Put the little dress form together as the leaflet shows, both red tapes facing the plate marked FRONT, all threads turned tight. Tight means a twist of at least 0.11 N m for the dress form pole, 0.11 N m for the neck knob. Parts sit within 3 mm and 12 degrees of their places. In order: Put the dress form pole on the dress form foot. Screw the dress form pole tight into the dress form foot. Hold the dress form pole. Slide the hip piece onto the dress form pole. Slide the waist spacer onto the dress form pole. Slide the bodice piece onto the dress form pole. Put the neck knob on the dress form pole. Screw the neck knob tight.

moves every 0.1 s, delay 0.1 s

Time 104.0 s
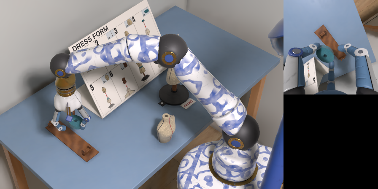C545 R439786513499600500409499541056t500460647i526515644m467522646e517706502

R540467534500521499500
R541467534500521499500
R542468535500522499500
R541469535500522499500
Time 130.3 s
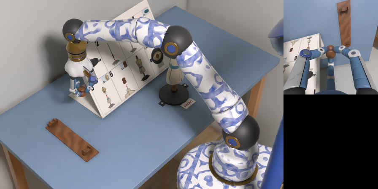C545 R446776542499600501400499491016t500483645i515508646m487507646e522706513

R545459510500477499500
R546461514499477499500
R547463517499477499500
R548466519500477499500
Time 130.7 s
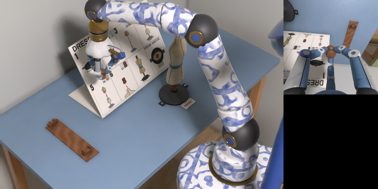C545 R468757545499600500411499454016t500483645i515508646m487507646e542694508

R549469521500476499500
R550471524500476499500
R550473526500477499500
R550475527500477500500
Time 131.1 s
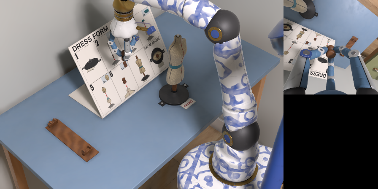C545 R488745553500600501431500427016t500483645i515508646m487507646e553689504

R550478528500477500500
R550480530500477499500
R550483531500478499500
R549487531500479499500
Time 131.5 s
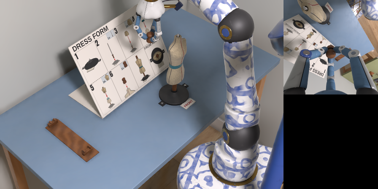C545 R507737563499600500455500410016t500483645i515508646m487507646e559687502

R545493529500484499500
R538498525500490499500
R526504517500495500500
R515508510501498500500
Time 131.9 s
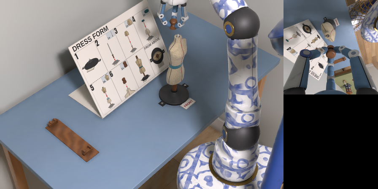C545 R526733574500600500477500403016t500483645i515508646m487507646e563688505

R506506504
hold
R500500500
hold
hold
